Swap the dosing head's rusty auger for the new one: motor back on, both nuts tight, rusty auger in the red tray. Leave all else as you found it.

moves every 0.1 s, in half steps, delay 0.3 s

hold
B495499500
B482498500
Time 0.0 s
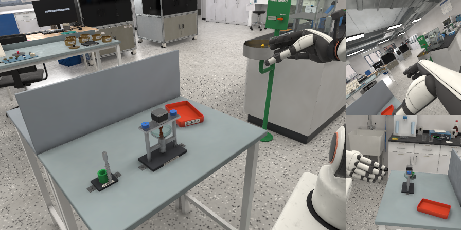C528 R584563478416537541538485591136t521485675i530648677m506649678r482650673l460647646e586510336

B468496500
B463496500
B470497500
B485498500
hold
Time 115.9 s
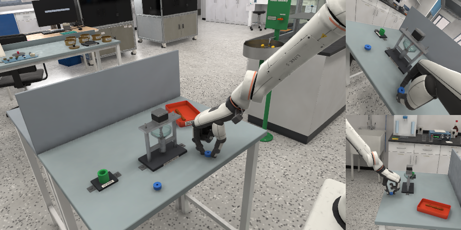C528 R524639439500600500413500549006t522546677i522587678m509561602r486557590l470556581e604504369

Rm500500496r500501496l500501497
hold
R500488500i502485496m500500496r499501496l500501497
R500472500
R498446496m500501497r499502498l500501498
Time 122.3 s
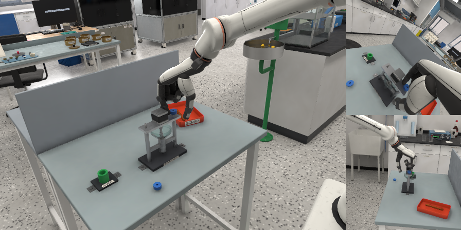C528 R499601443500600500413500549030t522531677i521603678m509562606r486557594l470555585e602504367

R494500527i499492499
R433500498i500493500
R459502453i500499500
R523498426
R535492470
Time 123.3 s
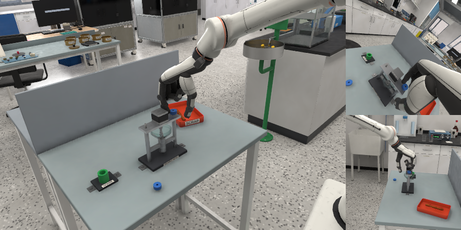C528 R499600448500600500412500548032t522531677i522607679m509562606r486557594l470555584e602504368

R458500455i500499500
R523500426
R536494469
R512498535
R522502561
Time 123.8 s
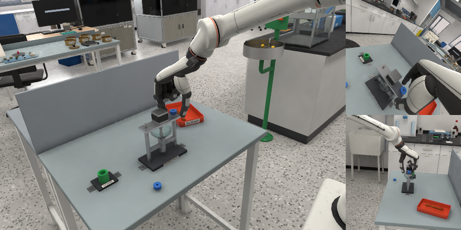C528 R496601447501600499413501549029t522531677i521602678m509562606r486557594l470555584e599505371

R543502554
R495500525i499493499
R436500498
R459500453i500499500
R523498426
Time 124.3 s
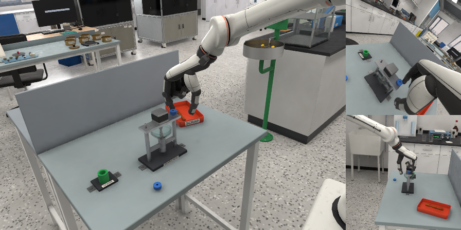C528 R503601453500600500413500548030t522531677i521603678m509562606r486557594l470555584e602505369

R535494470
R515498535
R524504560
R542502553
R495500525i499493499
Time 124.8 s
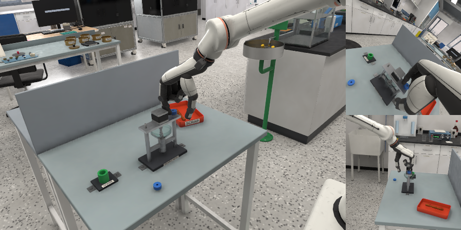C528 R499601444499600500413499548030t522531677i523603678m509562606r486557594l470555584e604504366

R433500498i500494499
R459500453i500499500
R521500427
R535494470
R515498535
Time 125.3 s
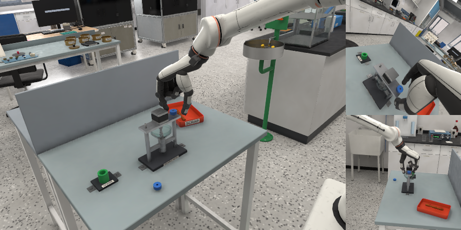C528 R495601451500600499413501548029t522531677i521601678m509562606r486557594l470555584e598506372

R524502560
R543502551
R495500525i499493499
R435500499i500494499
R458500455i500499500
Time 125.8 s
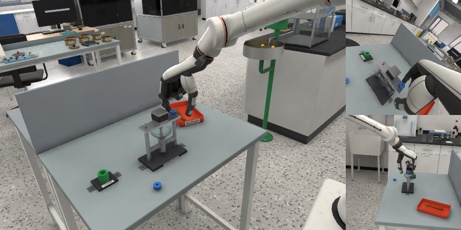C528 R501601451500600500412500548032t522531677i521608679m509562606r486557594l470555584e602505369

R522500425
R535494470
R515498535
R522502561
R542502553
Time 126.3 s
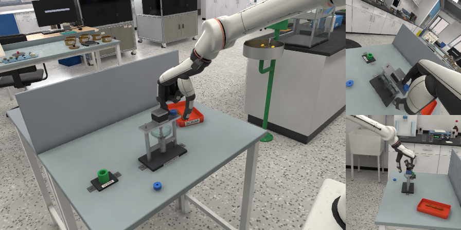C528 R499601443500600500413500549030t522531677i521602678m509562606r486557594l470555584e602504367

R495500525i499493499
R435498499i500494499
R461500454i500499500
R523500426
R535494470i500501500
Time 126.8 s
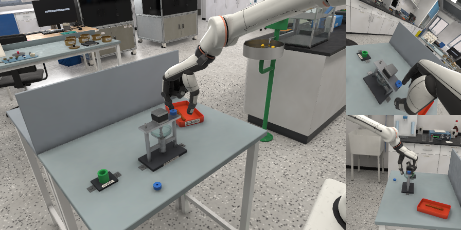C528 R499601453499600499413500548030t522531677i521602678m509562606r486557594l470555584e601505371

R512498535
R522504561
R543502551i498497500
R495500525i499493500
R432498500
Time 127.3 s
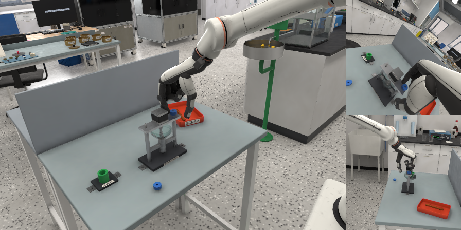C528 R499601448500600500412500548032t522531677i522606678m509562606r486557594l470555584e602505368

R451502462i500499500
R511500435
R535494466
R525498512
R510502528
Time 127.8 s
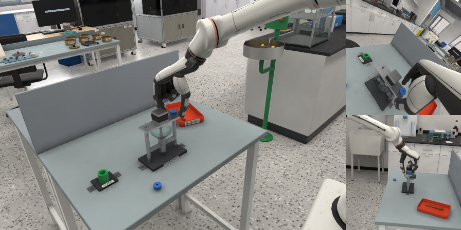C528 R495602448501600499413501549029t522531677i521602678m509562606r486557594l470555584e598506372

hold
Ri500495499
Ri500493499
hold
R518502512i499491499
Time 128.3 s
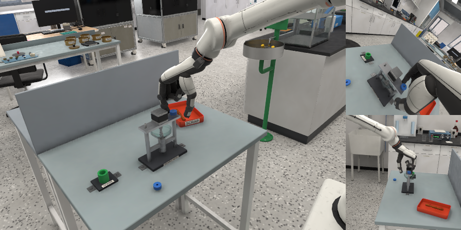C528 R499601448500600500412500548032t522531677i522607679m509562606r486557594l470555584e602505368

R541502533i499490498
R520502535i500488498
R458500515i501487498
R439500480i501493499
R483500443i500499500
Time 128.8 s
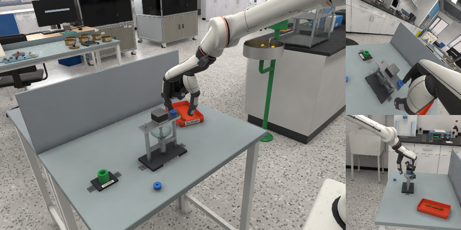C528 R503601452500600500413500549031t522531677i520604678m509562606r486557594l470555584e602505369

R524496451i500504501
R527494504i500506501
R527500542i500504501
R544502552
R524502536i499495500
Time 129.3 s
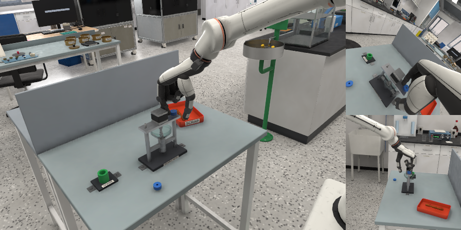C528 R498601445500600500413500549029t522531677i522601678m509562606r486557594l470555584e602504368

R458502512i500493499
R437500479
R482500442i500499500
R525496452
R528494502
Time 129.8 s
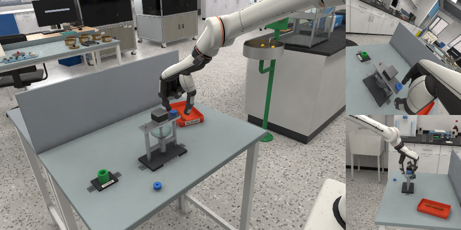C528 R496601452500600499413500548030t522531677i522602678m509562606r486557594l470555584e599505372

R527500542
R544502552
R522502535i499494499
R457500510i500492499
R438500477i500498500
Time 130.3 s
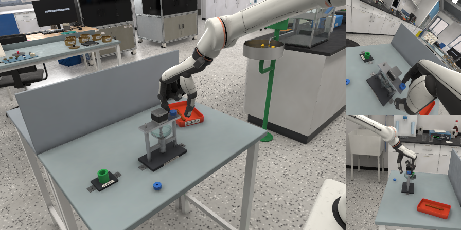C528 R500601450500600500412500548033t522531677i522608679m509562606r486557594l470555584e602505369

R483500443
R525496449i500501500
R529494496
R516500526
hold
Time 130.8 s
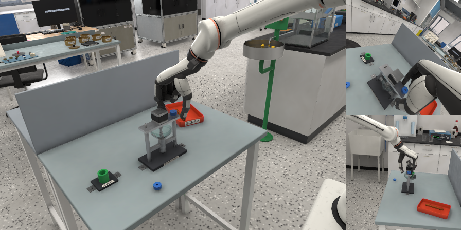C528 R496602446500600500413500549031t522531677i521604679m509562606r486557594l470555584e600505370

Ri498497499
R507500507i498496499
Ri498494499
hold
R512500508i499492499
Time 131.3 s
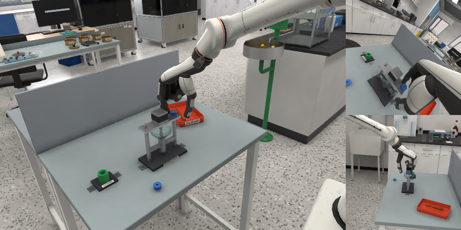C528 R499601447500600500412500548032t522531677i522606678m509562606r486557594l470555584e602505368

R532500527
R538500540i499490499
R489500527
R437500496i501490499
R458500455i501501500
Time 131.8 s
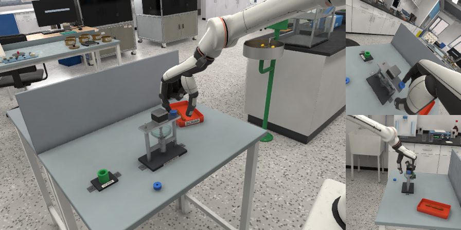C528 R501601451500600500412500548033t522531677i520608679m509562606r486557594l470555584e602505369

R513498439i501504501
R532494474
R521498519i500503500
R510502528
Ri498500500
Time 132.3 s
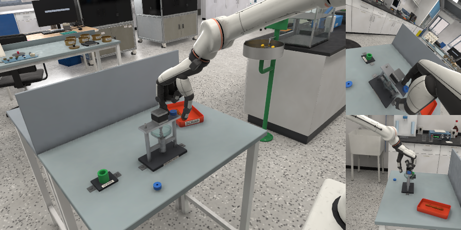C528 R498601444500600500413500549029t522531677i522600678m509562606r486557594l470555584e601505368

Ri497500500
hold
R504500512
R491500520i496498499
R480500525
R483500525i497499500
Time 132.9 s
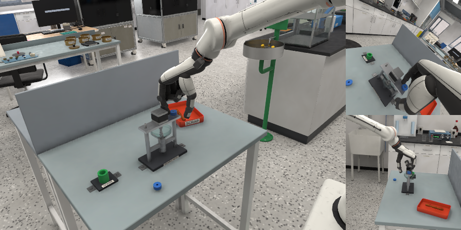C528 R498601446500600499412500547030t522531677i523603678m509562606r486557594l470555584e602505368

R490500515i500501500
R497498508i501500500
hold
hold
hold
